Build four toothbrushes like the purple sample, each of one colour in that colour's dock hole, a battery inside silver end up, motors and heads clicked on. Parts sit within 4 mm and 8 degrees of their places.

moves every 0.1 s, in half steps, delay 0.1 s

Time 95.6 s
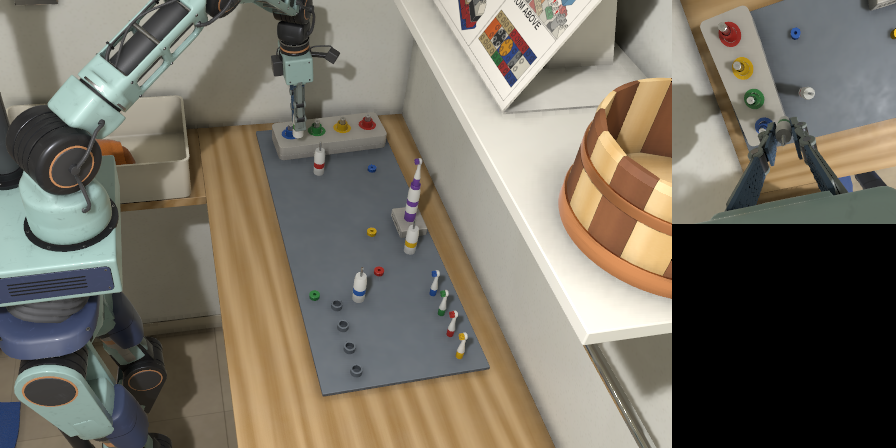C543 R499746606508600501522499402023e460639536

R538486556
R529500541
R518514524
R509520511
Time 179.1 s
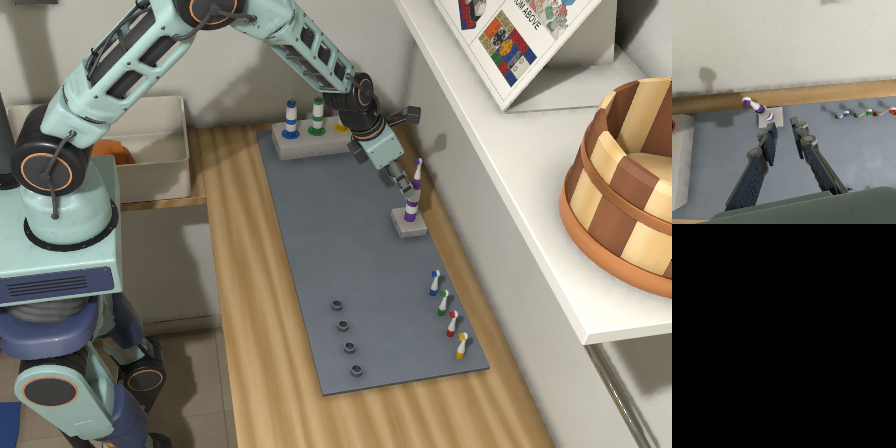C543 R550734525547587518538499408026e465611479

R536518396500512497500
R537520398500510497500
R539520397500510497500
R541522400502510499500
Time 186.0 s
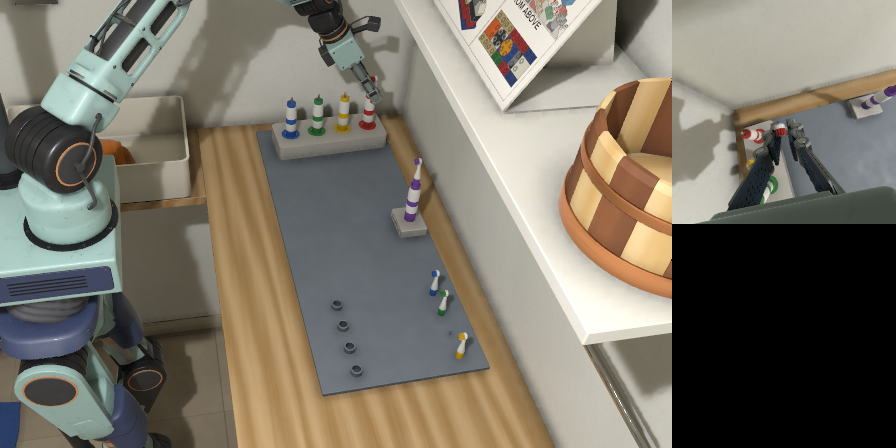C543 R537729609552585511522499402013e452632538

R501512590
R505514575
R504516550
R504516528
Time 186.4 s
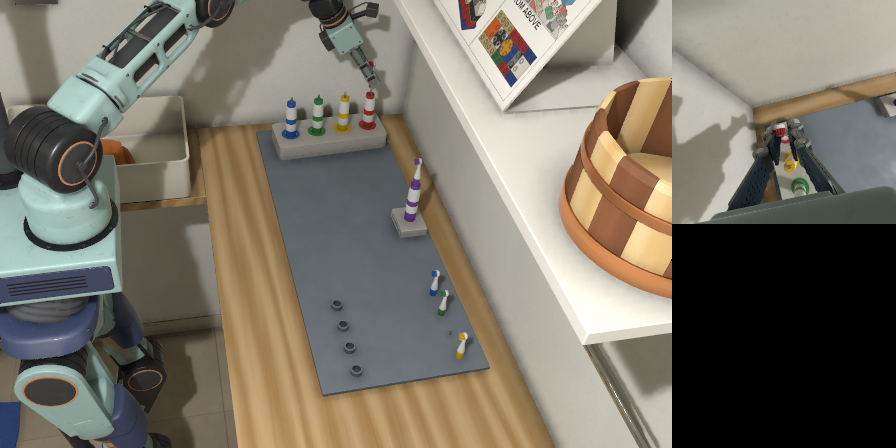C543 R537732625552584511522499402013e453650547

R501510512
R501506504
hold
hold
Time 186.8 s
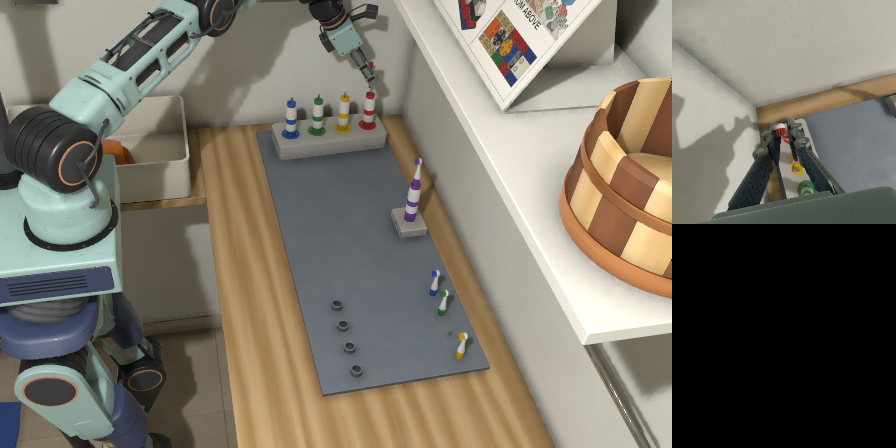C543 R538734626553584512522500402013e453652548

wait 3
R500502500500502500500
R501504502503504500500
R501506502
R500508500
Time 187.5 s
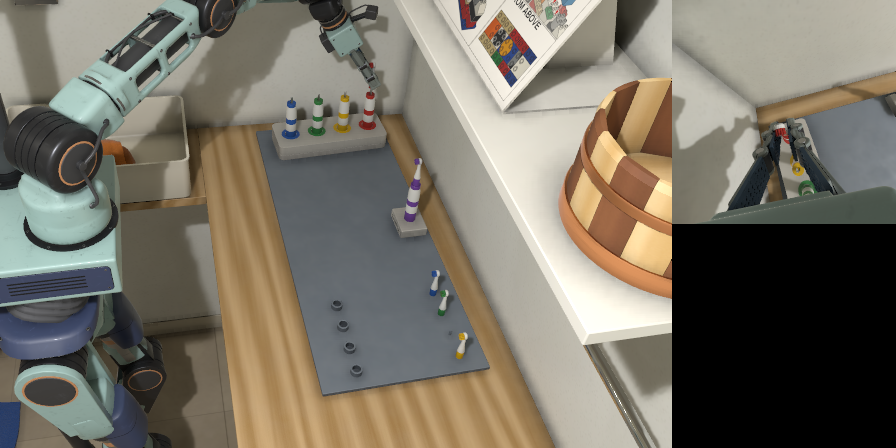C543 R538734627553584512521501402013e453653548

R500510500
R500508500
R500504500
hold
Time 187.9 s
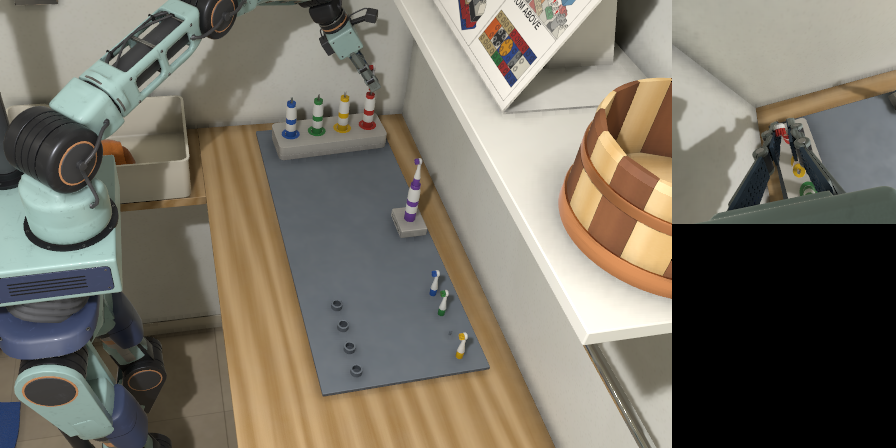C543 R538736627553584512520501402013e453653548

hold
R500504500
R500506500
R500508500499502498500
R500510500
R500512500498500501500
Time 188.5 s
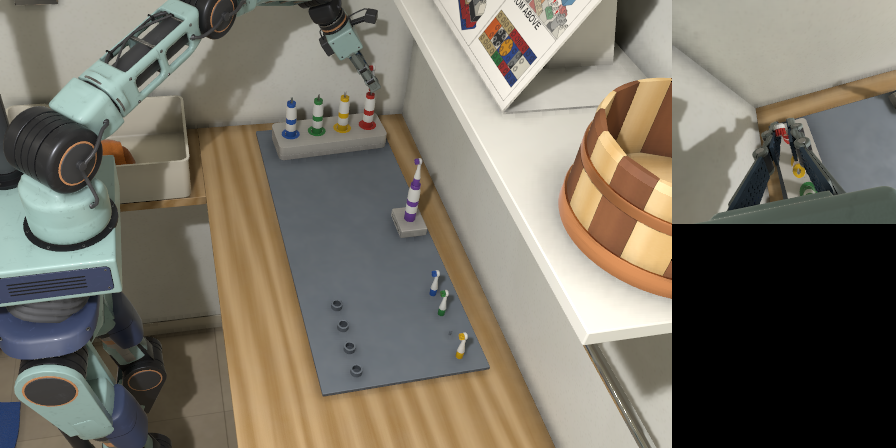C543 R538736627554583512520501402013e453654549

R500516497
R500518497
R500520497
R500524497
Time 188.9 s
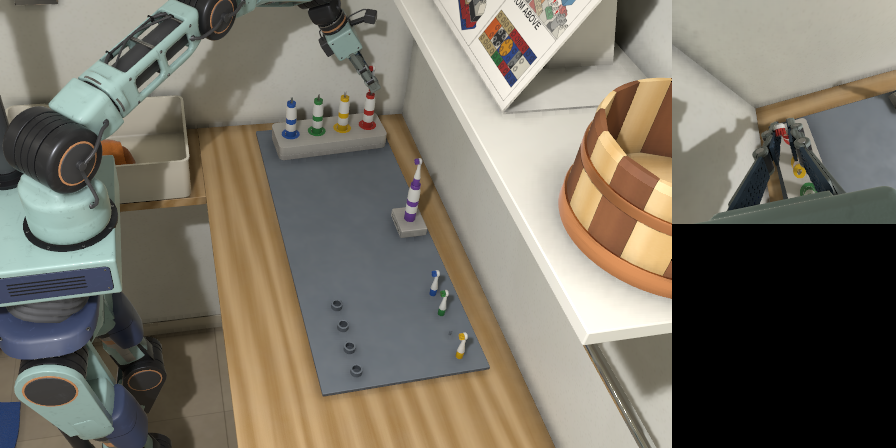C543 R538736627554583512520501402013e453654549

R500526497
R498524497
R498526497
R500530497
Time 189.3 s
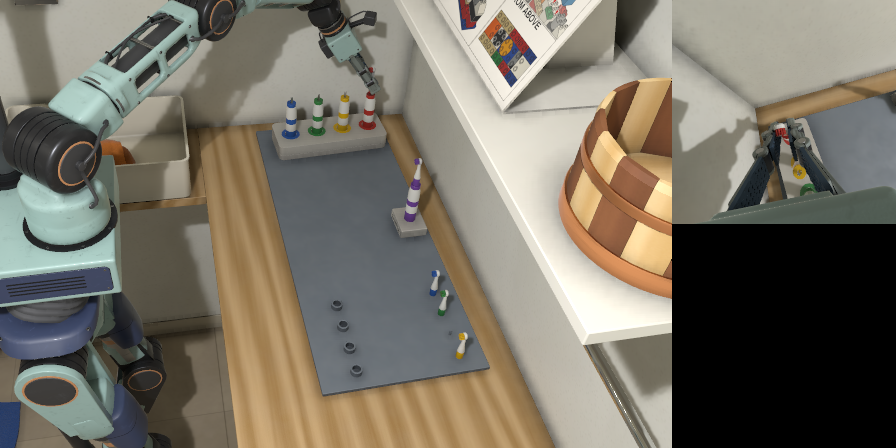C543 R538737627554583512520501402013e453655549

R500532497
R499536496
R498538494
R498542494
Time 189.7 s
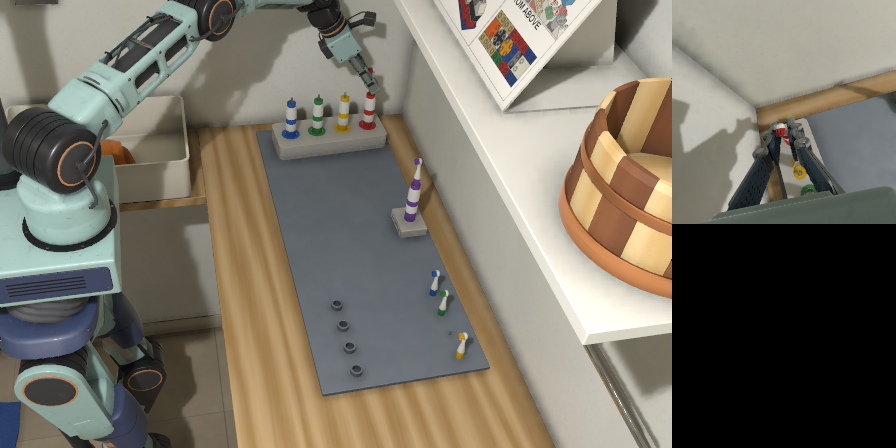C543 R538737627555583513520502402013e453655549

R498544494
R496548495
R496550495
R498554494
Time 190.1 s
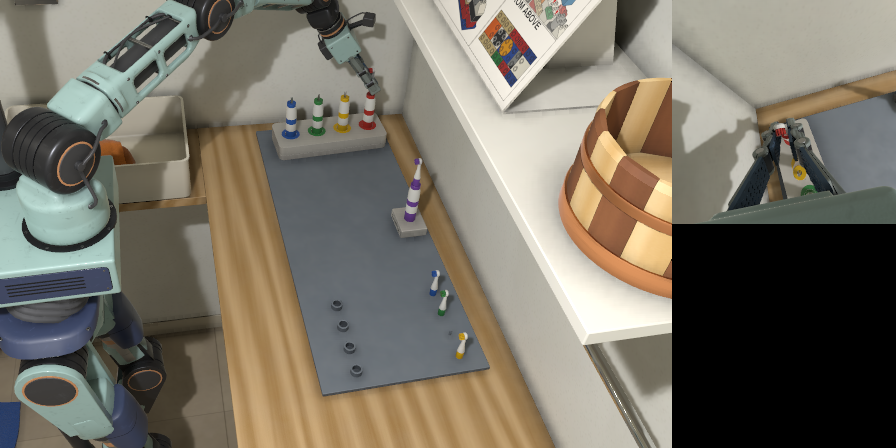C543 R537739627555583513520502402013e453656549

hold
hold
R499526498
R499510498
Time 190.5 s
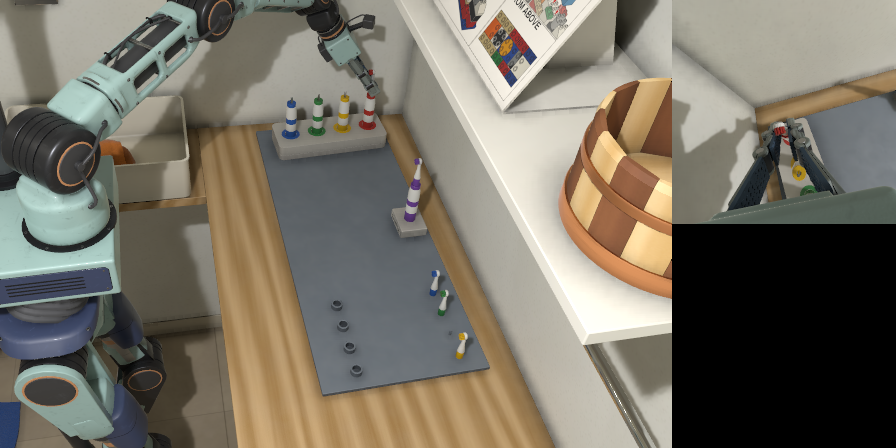C543 R538739627555583512520501402013e453656549

R500506500496500505500
R500502500498500504513
hold
R499502498
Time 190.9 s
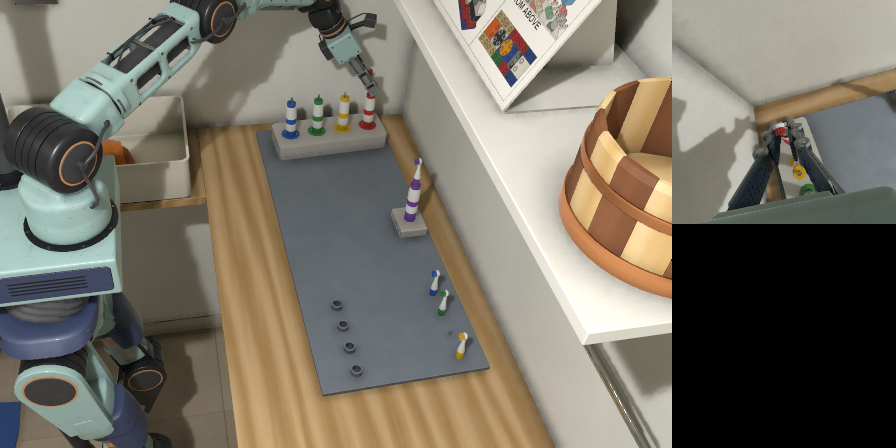C543 R538739627553584511520500402013e453656549

hold
R500500500
R501492502
R500480500
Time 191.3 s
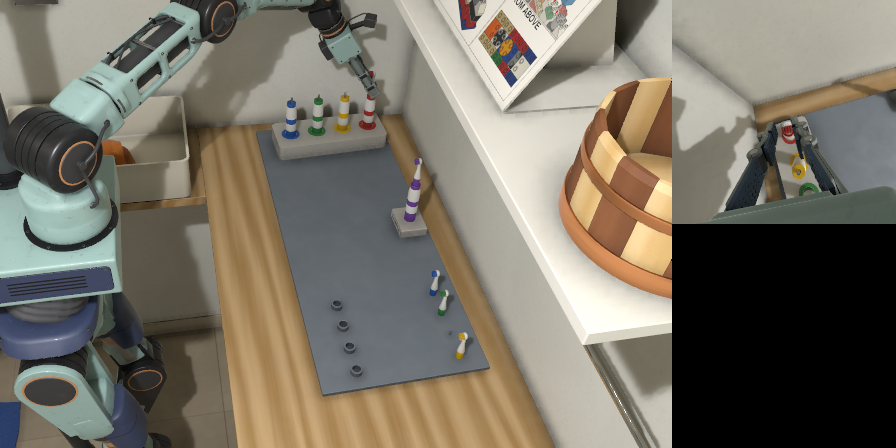C543 R538739627553584511520500402026e453656549

R500458500
R500438500
R500424500
R502420496
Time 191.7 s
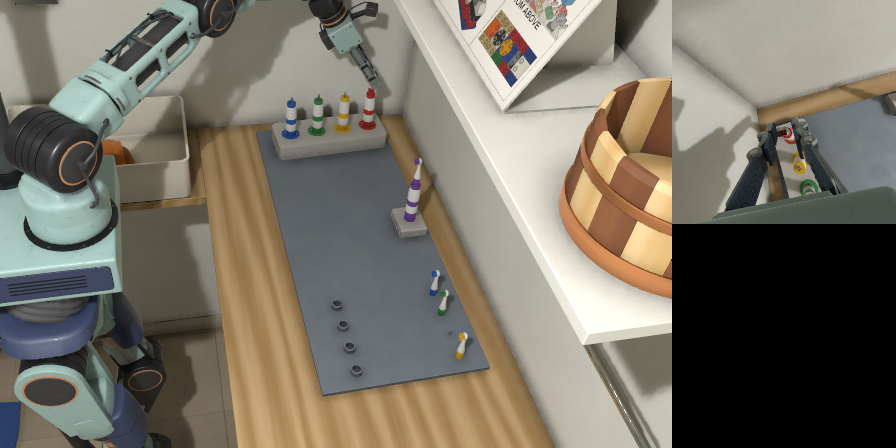C543 R538728627553584511520500402026e453650547

R505428484
R509442465498500501500
R515456441500500503500
R521466416500500503500e512418443
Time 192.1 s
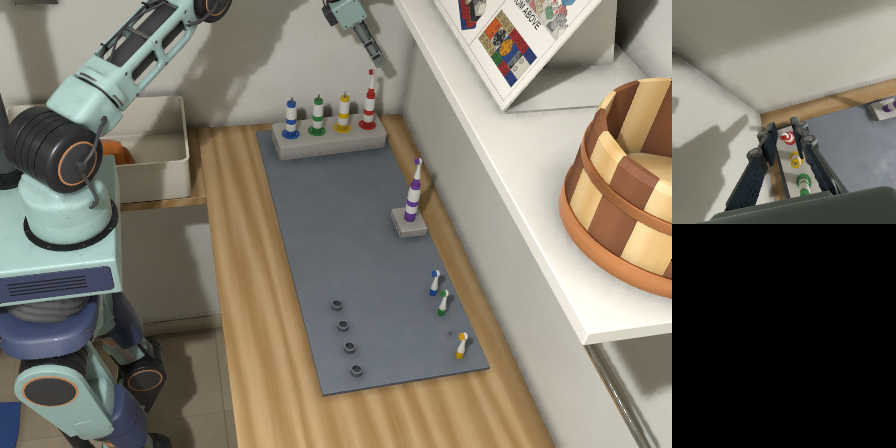C543 R539714622552584511520500402026e453638541

R524480400498500504500
R525490398
R525500398498500504500
R525506395498500504500
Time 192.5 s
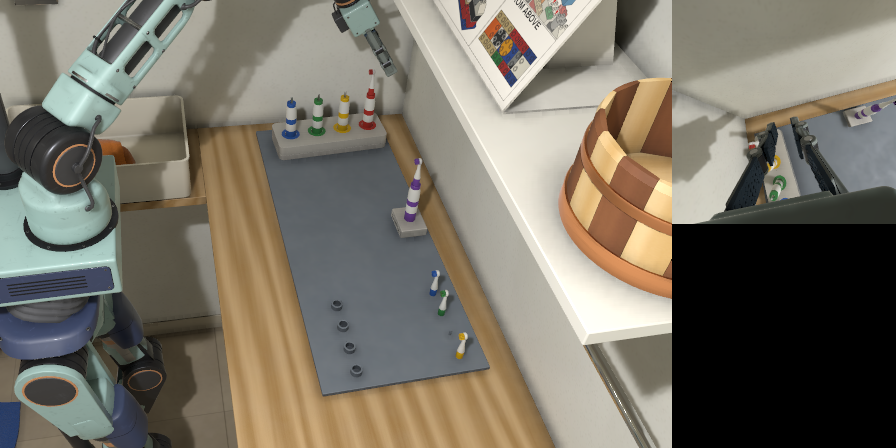C543 R544710600551586511521500402026e454622527

R526510394499500506500
R526514394498500507500
R525516395
R525518398498500504500
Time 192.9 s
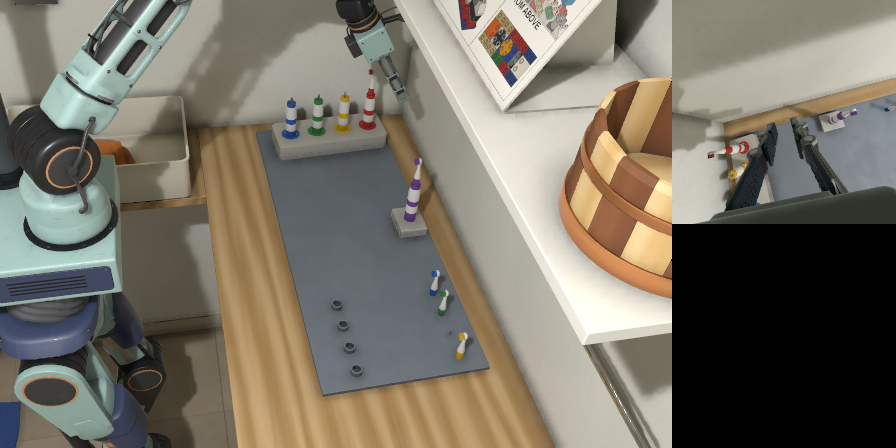C543 R549712577548587510521500402026e456615515

R526518396496500505500
R526520396498500507500
R525522398
R525522398498500504500
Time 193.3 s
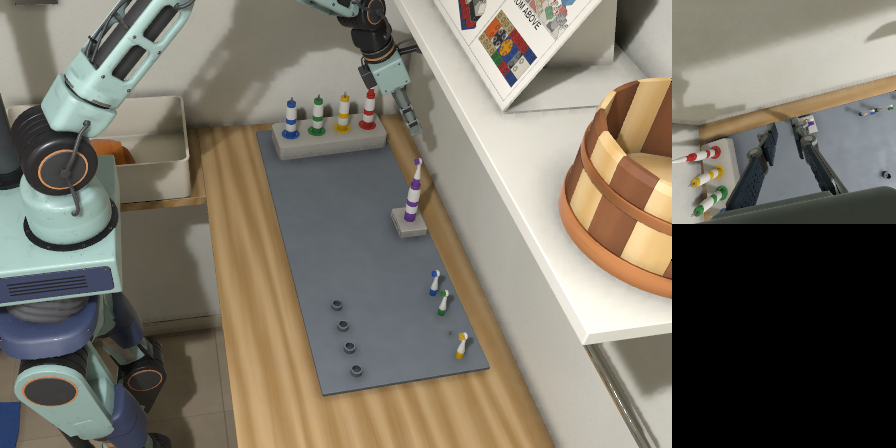C543 R554717554544589509521500402026e460612503

R525522398498500507500
R525524398
R526526396498500504500e526506439
R523526399498500504500
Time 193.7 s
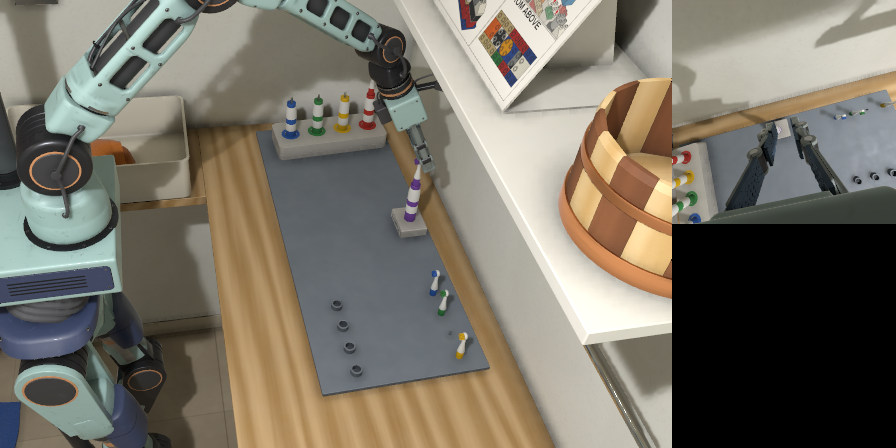C543 R560722531541591508521499402026e465612491

R525528398499500506500
R526528399499500506500
R526528396498500504500
R524528400498500504500
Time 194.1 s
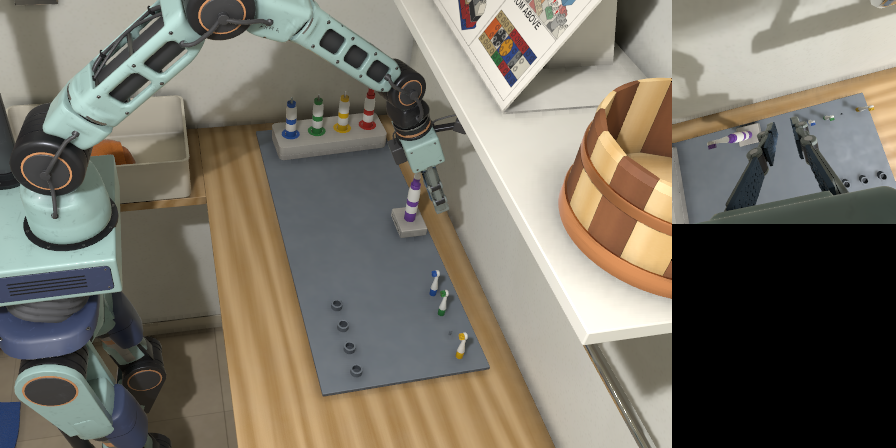C543 R564727511538592507521499402026e469615481

R524530400498500504500
R524530400498500504500
R524532400498500504500
R524536400500500503500
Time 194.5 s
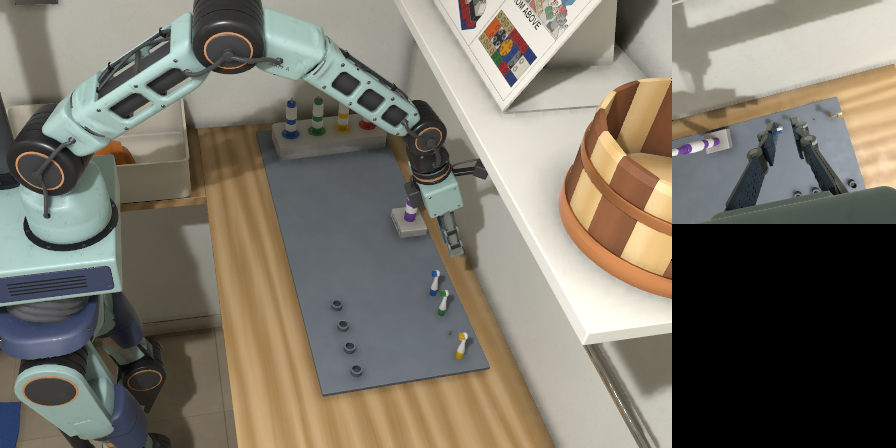C543 R570734486535594506522498402026e475622465

R522540404500500503500
R522544407
R519548427498500501500
R512550447
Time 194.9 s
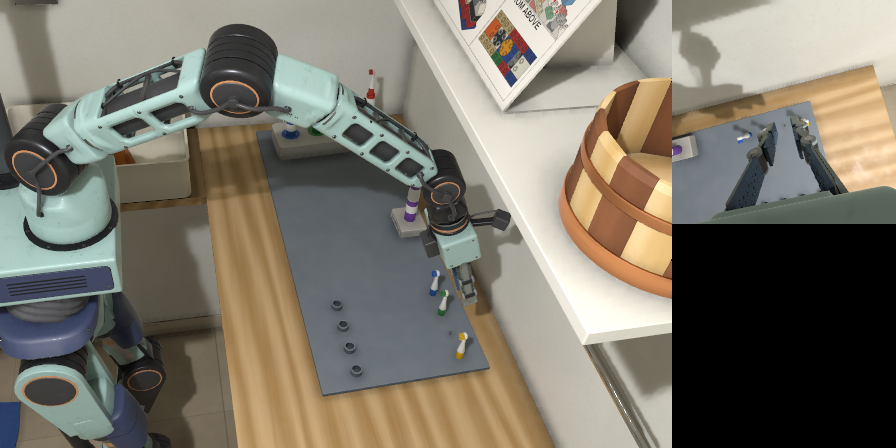C543 R575743466532594506522499402026e479631454

R508542471
R505532486500500500500
R500518497
hold
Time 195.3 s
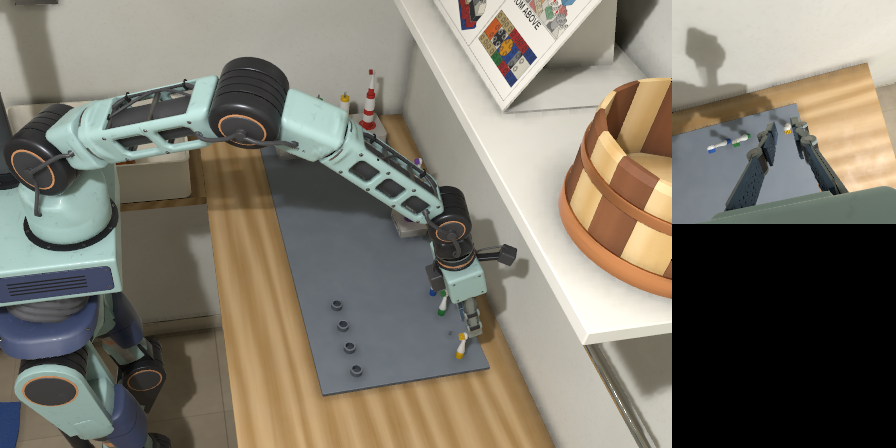C543 R576752460531595506522499402026e481637452

R500500500
hold
hold
hold
R500506500500500497500
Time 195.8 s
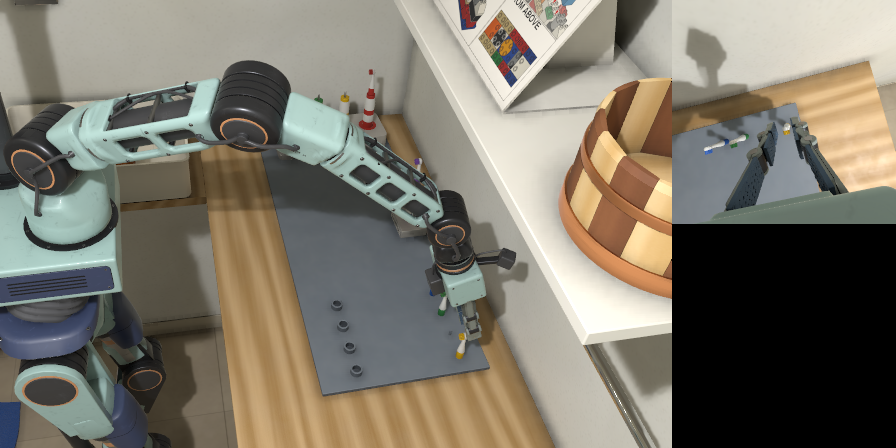C543 R576752460532595506522499402026e481637452

R500514500502500496500
R502532499
R502548499502500499500
R500560500
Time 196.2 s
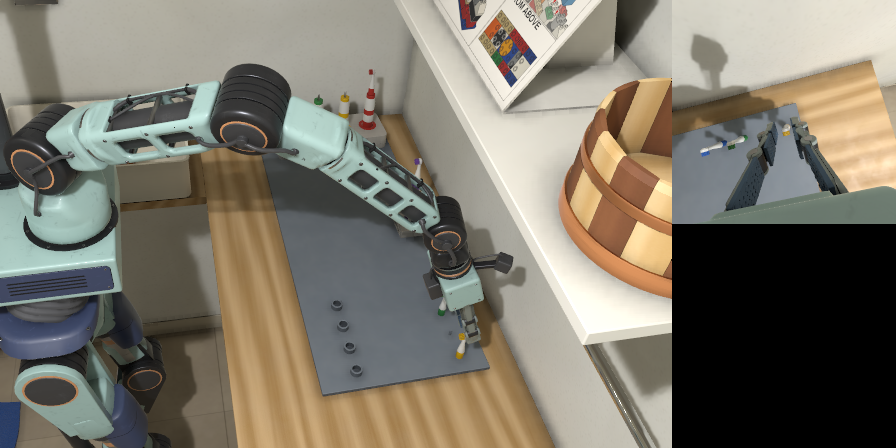C543 R576756460533594507522499402026e482639451

R500562500
R500552500
R500536500
R500518500
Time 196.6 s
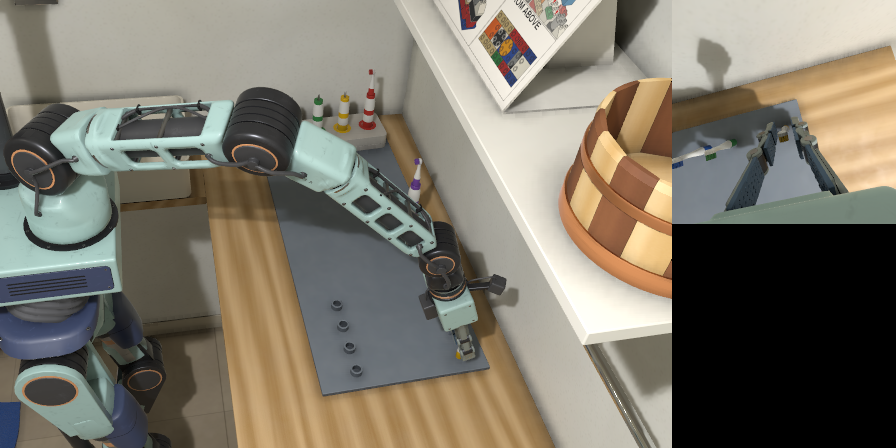C543 R576769460534594507522499402026e486648451

R500508500
hold
hold
R500498500500500500474
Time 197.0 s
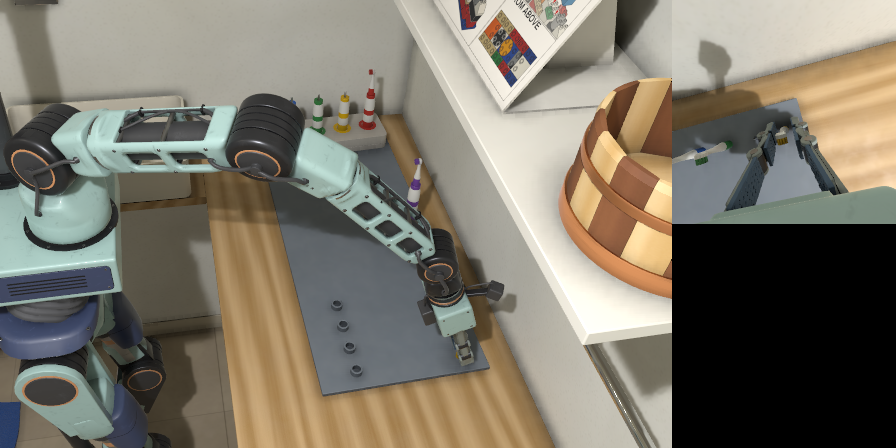C543 R576771460534594507522499402026e486648451

hold
hold
hold
hold
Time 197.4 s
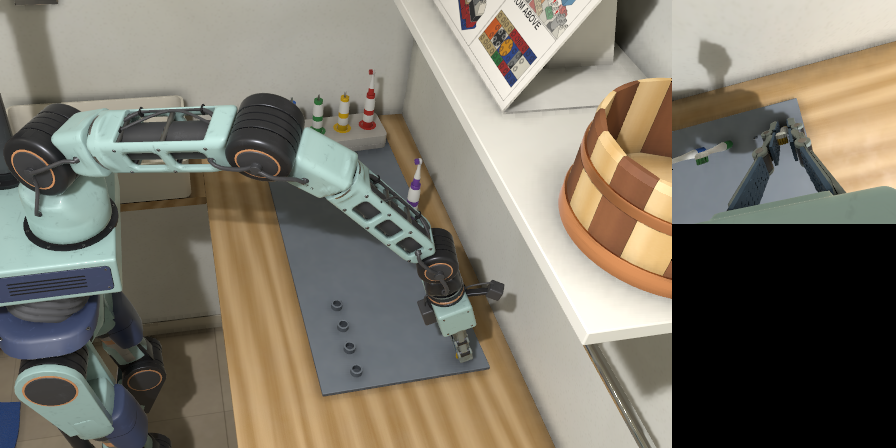C543 R576771460534594507522499402013e486648451

hold
hold
hold
R500490500
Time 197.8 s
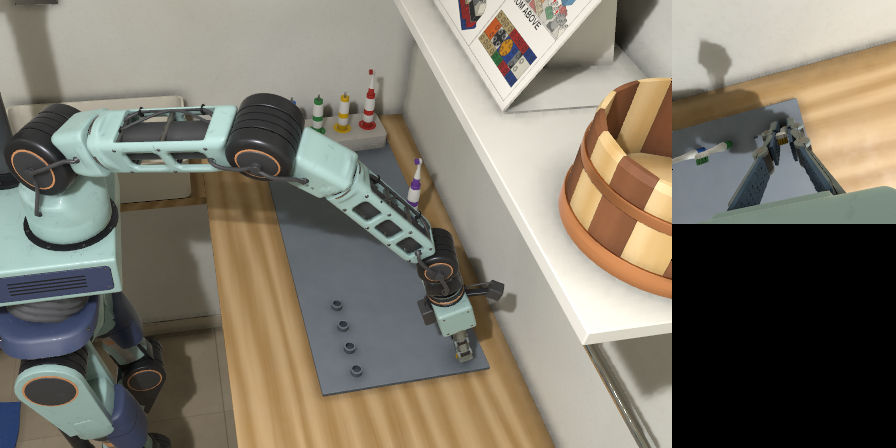C543 R576771460534594507522499402013e486648451

R498478501
R496458505
R495442514
R488438534
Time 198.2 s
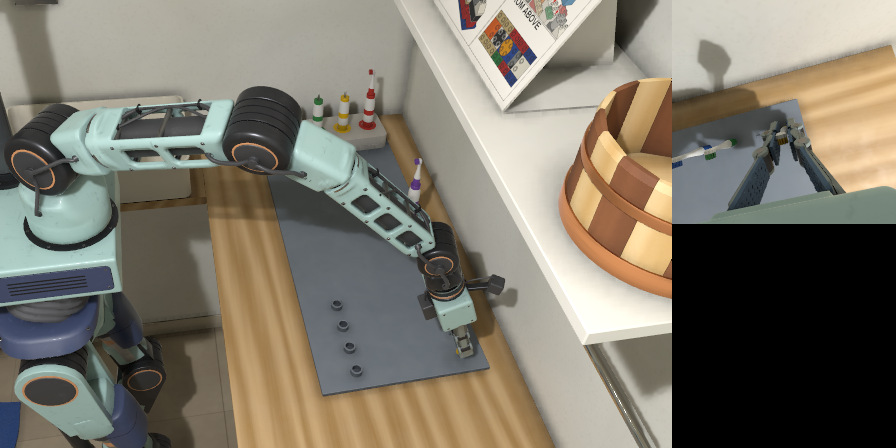C543 R576764461534594507522499402013e484642452

R481442557e482448529
R474448581e480446543
R468456593
R466464600
